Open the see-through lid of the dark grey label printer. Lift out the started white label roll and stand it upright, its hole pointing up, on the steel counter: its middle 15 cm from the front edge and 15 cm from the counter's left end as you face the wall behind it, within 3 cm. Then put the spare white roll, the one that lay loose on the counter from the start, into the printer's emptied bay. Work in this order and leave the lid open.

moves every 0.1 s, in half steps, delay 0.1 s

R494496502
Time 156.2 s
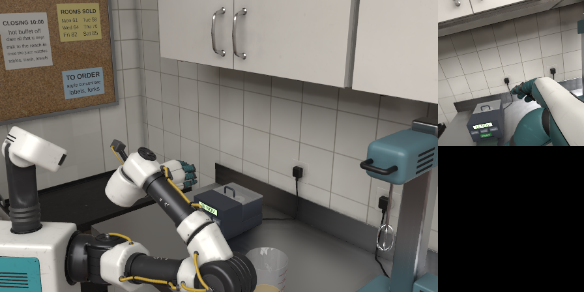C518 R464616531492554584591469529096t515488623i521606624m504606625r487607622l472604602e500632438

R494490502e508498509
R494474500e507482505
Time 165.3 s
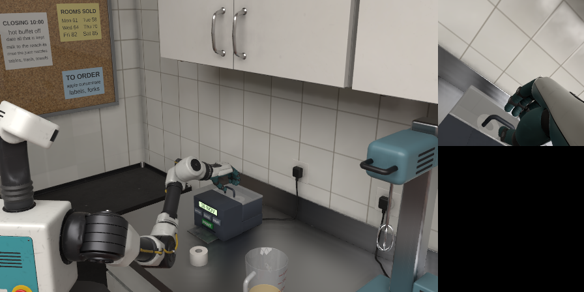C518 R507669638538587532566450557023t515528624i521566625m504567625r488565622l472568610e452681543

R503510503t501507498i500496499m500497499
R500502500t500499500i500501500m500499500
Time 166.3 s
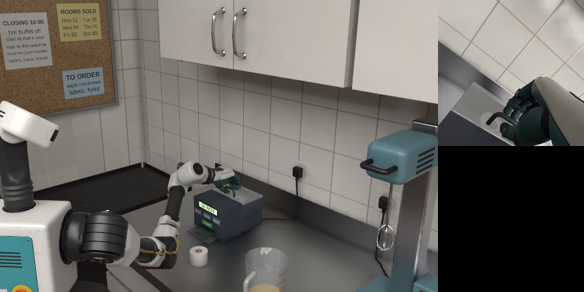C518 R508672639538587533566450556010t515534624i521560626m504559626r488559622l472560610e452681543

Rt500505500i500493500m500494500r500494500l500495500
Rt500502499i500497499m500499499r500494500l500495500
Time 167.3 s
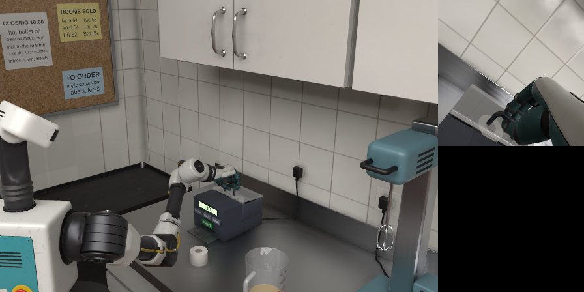C518 R509670640537587532566452557000t515540624i521552625m504553624r488553622l472551610e453679544

R519452516494500508500
R523454520494500508500i499494497r501496498
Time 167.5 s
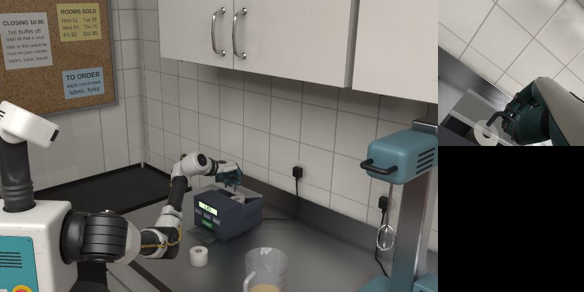C518 R511666641534589530568455558000t515540623i521552625m504552624r487553622l473550610e454674547

R524458522492502509500
R525460523492502507500
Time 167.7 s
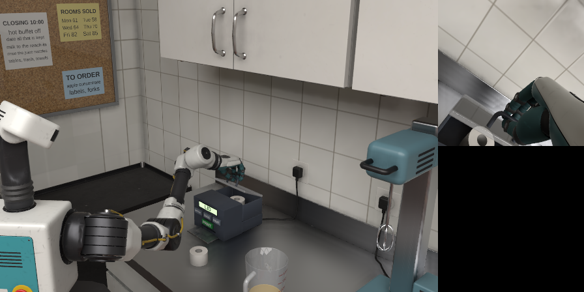C518 R513663643531591528569458559000t515541623i521552625m504552624r487553622l473550610e455668550

R524466522492500507500
R520470517
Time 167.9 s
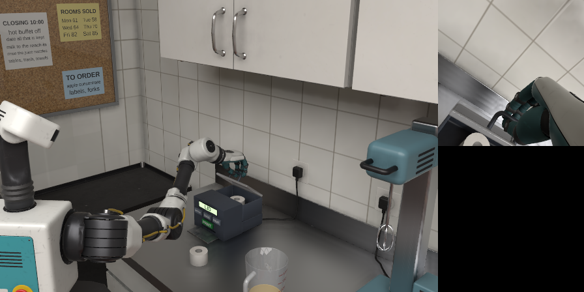C518 R516660646529593524570462560000t515541623i521552625m504552624r487553622l473550610e456660553

R512478511498500504500t501507498i500495499r501497499
Rt500502500i500498500m500499500r500499500
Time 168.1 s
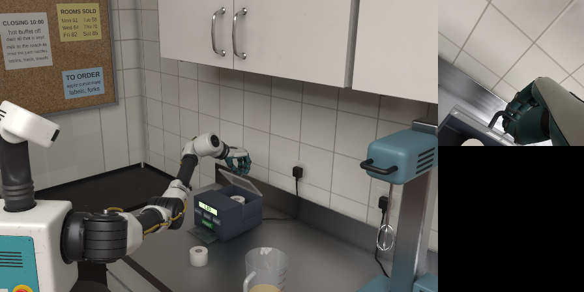C518 R519658648527594522571465561000t515541623i521552625m504552624r487553622l473550610e457653555

R499486498t500499500i500501500m500501500r500501500l500501500
Rt500497500i500503499m500503500r500503500l500504500
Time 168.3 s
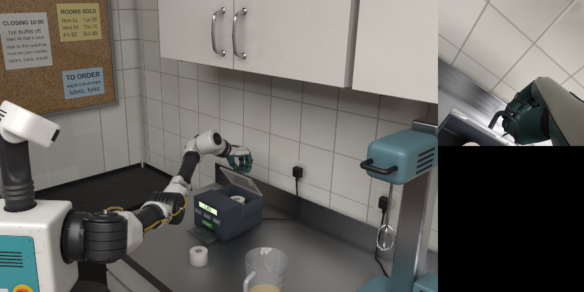C518 R519657649525594522571466561000t515541623i521553626m504552624r487554622l473550610e457650556

Rt500495499i500505499m500505499r500504500l500505500
Rt500490500i500511500m500510500r500508499l500515500
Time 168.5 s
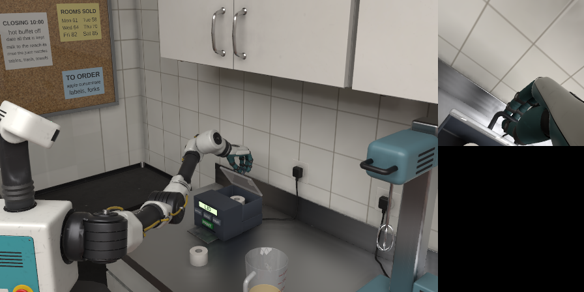C518 R520657649526594522571466561000t515539624i521554625m504553625r487555623l473551610e457650556

Rt500489500m500512500r500509499l500514500
Rt500493501i500506501m500509501l500509500
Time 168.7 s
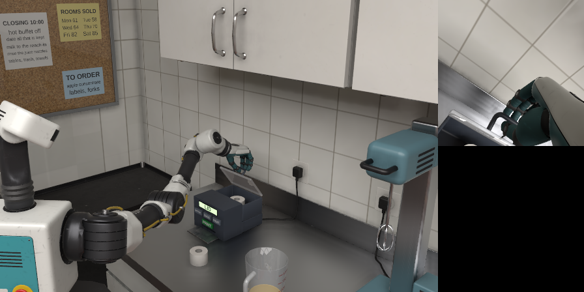C518 R519656649526594523571466561008t515535623i521559625m504558624r487558622l473557610e457650556

R497498497t500498501m500503501r500503500l500504499
R497488497502500499500m500499500
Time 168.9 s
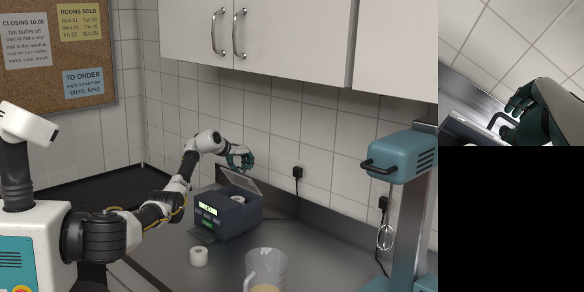C518 R519656649526594523571466561022t515528624i521564625m504566625r487564622l473566610e457650556

R496476495502500496500t500502500m500498500l500501500
R487466488505500493500
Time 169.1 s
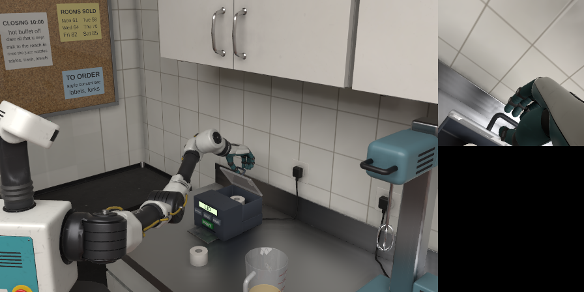C518 R519656649526594523571465561022t515528624i521565626m504566625r487565622l473567609e457650556

R473460478508500491500
R453472461509500489500
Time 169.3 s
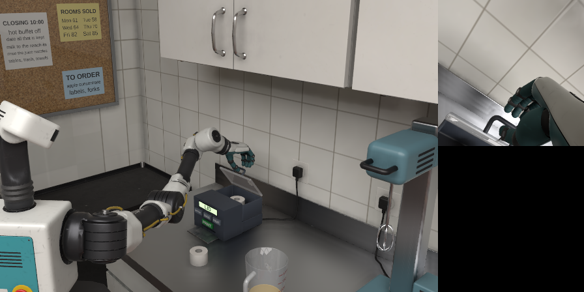C518 R519653648528593524571463561020t515529624i521565626m504565625r487565622l473567609e457650556

R442488447508500491500
R436510441508500491500
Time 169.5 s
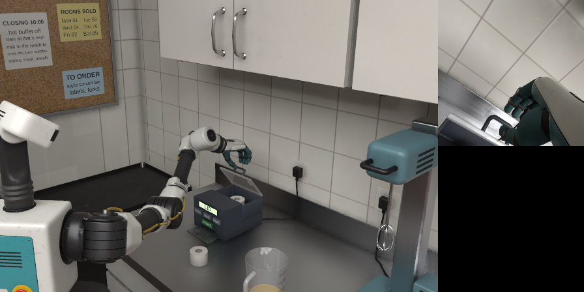C518 R515650646531591527569459559020t515529624i521565626m504564625r487565622l473567609e456656555

R439528444508500491500
R453548458506500492500
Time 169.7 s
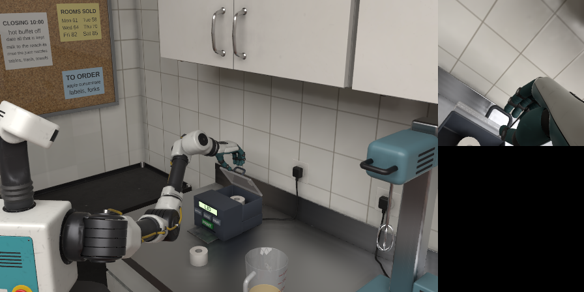C518 R509650640534589529568455558020t515529624i521565626m504564625r487565622l473567609e453666552

R469560474503500495500t500494500i500506500m500506500r500506500l500506500
R492560494503500497500t500487500i500512500m500513500r500511500l500512500
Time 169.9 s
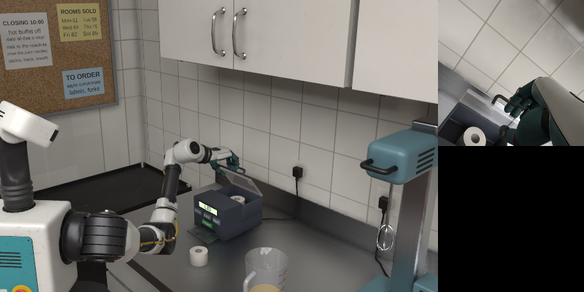C518 R505653637536588531566452557020t515529624i521565626m504564625r487565622l473567609e451674548

R509548508502500499500r500511500
R527526522
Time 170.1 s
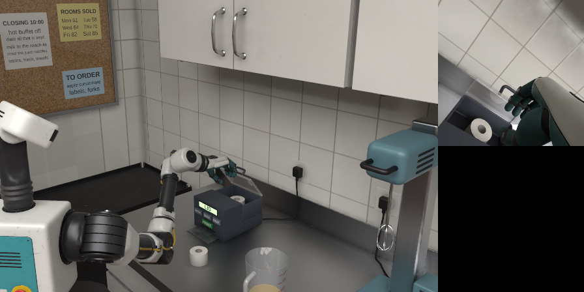C518 R503661635538587533565450557030t515524624i521570626m504570625r487570622l473573610e450679545

R536504530
R541494536
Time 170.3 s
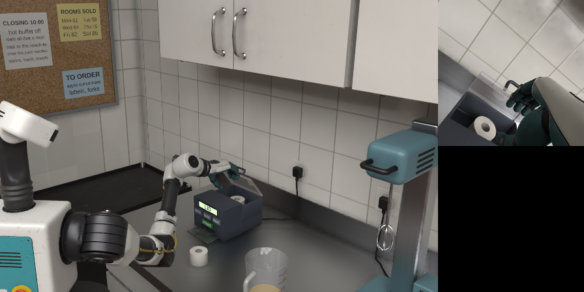C518 R506664637538586533565449556043t515517624i521576626m504575624r487576622l473579610e451679544

R545496540
R545498540m501500501
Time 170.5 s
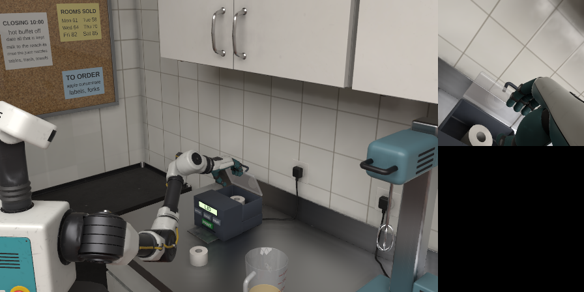C518 R509661640540585534565448556045t515517624i521577626m504577624r487577622l473579609e453676546

R543498537m501498501
R528478526
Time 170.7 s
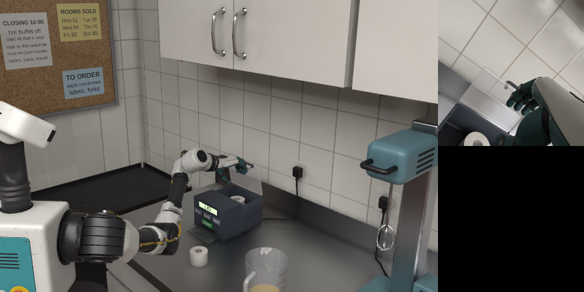C518 R514662644539586533565449556045t515517624i521577626m504577625r487577622l473579609e455671548

R512480511m500500501
R501486502
